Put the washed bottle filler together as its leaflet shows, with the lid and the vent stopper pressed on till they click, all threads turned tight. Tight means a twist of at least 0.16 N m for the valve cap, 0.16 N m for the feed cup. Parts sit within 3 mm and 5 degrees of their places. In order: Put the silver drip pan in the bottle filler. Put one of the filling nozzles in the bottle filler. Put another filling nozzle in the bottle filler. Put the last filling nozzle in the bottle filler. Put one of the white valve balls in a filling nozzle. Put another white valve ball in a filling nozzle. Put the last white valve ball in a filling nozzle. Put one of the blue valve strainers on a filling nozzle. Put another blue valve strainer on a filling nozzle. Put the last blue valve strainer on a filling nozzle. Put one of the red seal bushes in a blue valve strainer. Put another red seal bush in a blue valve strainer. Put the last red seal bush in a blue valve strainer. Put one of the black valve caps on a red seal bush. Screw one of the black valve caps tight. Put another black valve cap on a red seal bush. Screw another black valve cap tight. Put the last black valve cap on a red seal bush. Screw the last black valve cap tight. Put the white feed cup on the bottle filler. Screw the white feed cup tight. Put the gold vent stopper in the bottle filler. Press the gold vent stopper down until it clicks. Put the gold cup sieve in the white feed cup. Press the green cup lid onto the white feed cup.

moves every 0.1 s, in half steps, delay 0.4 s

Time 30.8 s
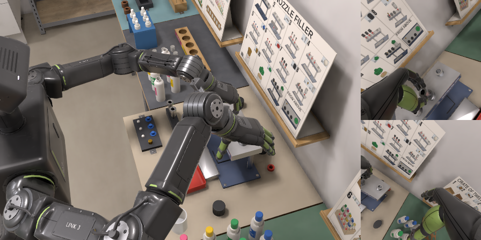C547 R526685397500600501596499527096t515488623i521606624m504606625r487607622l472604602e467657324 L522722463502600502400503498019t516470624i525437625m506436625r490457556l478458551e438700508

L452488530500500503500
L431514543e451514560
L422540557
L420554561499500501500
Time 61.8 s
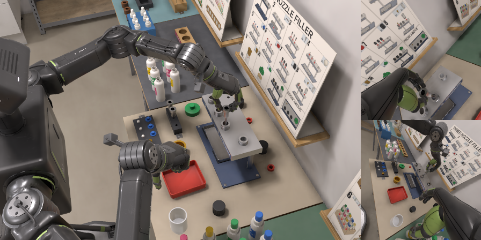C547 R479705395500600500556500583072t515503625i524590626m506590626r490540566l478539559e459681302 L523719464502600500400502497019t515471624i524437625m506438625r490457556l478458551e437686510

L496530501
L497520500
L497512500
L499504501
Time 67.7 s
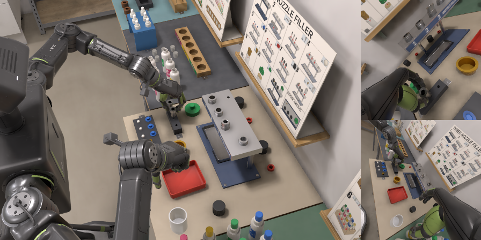C547 R479705395500600500556500583072t515503625i524590626m506590626r490540566l478539559e459680302 L477762509500600499400500497021t515473625i524437626m507437626r490460566l479461559e384700541

L497496500i499509497m500508496r500500497l501500497
L497484500r500500497
L500468500r500500497l501499498
L500458500i498508498m499508497r500500497l500500498
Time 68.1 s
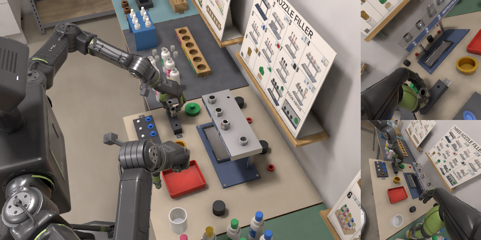C547 R479705395500600500556500583072t515503625i524590626m506590626r490540566l478539559e459680302 L477763509500600499400500497019t515471624i524437626m507437625r490460563l479461557e384700541

L502450496
L515436487r500499497l500500498
L532422476
L549414462e563476489
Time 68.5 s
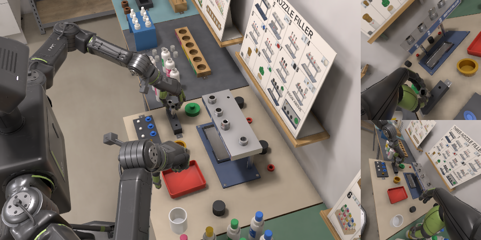C547 R479705395500600500556500583072t515503625i524590626m506590626r490540566l478539559e459680302 L477756509500600499400500497019t515471624i524437625m506437625r490460559l479460554e383699542

L561412451i499509497r499499499l500499499
L567410446
L564412446
L564414443t501483495r500498499l500499499
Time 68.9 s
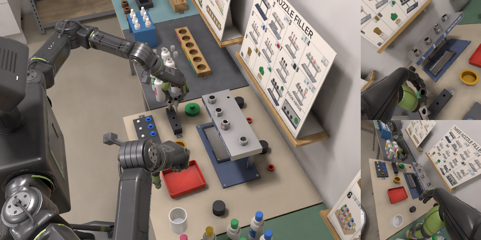C547 R479705395500600500556500583072t515503625i524590626m506590626r490540566l478539559e459680302 L483742504500600499400500497019t515471624i524437625m506437625r491459557l479460552e391695541

L567418440
L574430442
L578444443e580462439
L568472456e564474446
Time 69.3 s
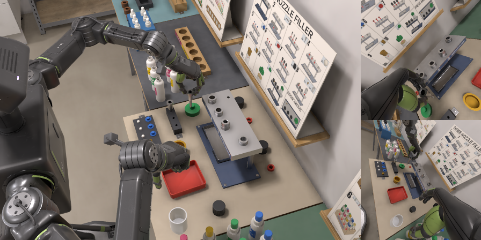C547 R479705395500600500556500583072t515503625i524590626m506590626r490540566l478539559e459680302 L498723492500600499400500498019t515471624i524437625m506437625r490458556l478459551e410689534

L553494472501500499500
L529504487
hold
hold
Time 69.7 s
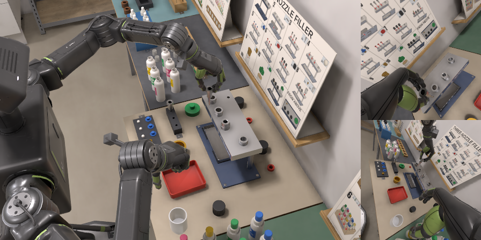C547 R479705395500600500556500583072t515503625i524590626m506590626r490540566l478539559e459680302 L514712481499600499400499498019t515471624i524437625m506437625r490457556l478458551e427682522

hold
hold
hold
hold
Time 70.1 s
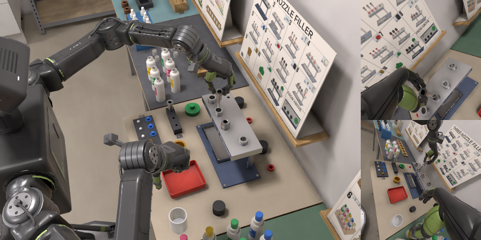C547 R479705395500600500556500583072t515503625i524590626m506590626r490540566l478539559e459680302 L518713479500600500400500498019t515471624i524437625m506437625r490457556l478458551e430682519

L499500501
hold
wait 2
L497502500499500501500
L496510501500500503500
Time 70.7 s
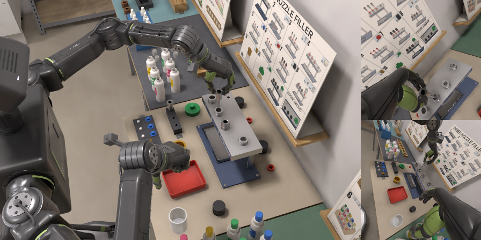C547 R479705395500600500556500583072t515503625i524590626m506590626r490540566l478539559e459680302 L518713479500600500400500498019t515471624i524437625m506437625r490457556l478458551e430682519

L499520501
L499528501
L497536500
L496540501
L497542500
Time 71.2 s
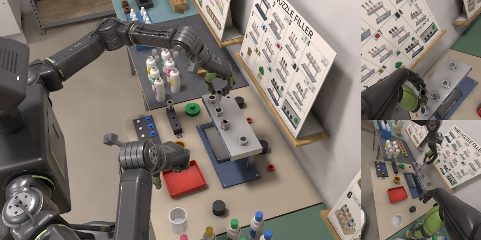C547 R479705395500600500556500583072t515503625i524590626m506590626r490540566l478539559e459680302 L518715479499600500400499498019t515471624i524437625m506437625r490457556l478458551e430684519

L497542500t502483495i498509497m500507498
L497538500
L496530501
L496522501
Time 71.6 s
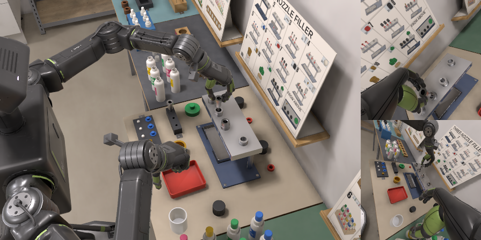C547 R479705395500600500556500583072t515503625i524590626m506590626r490540566l478539559e459680302 L518723479498600500400498498019t515471624i524437625m506437625r490457556l478458551e429688519

L497512500
L497506500
hold
hold
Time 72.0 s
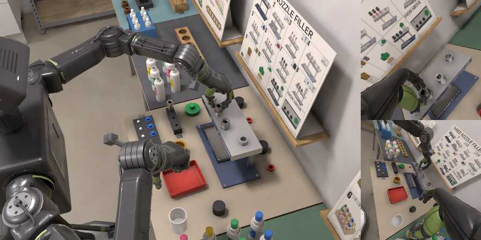C547 R479705395500600500556500583072t515503625i524590626m506590626r490540566l478539559e459680302 L518731479499600500400499498019t515471624i524437625m506437625r490457556l478458551e429692520

hold
Lt501491498i499505499m500504499
L497496500t500501500i500501500m500501500
Lt500502500i500498500m500498500
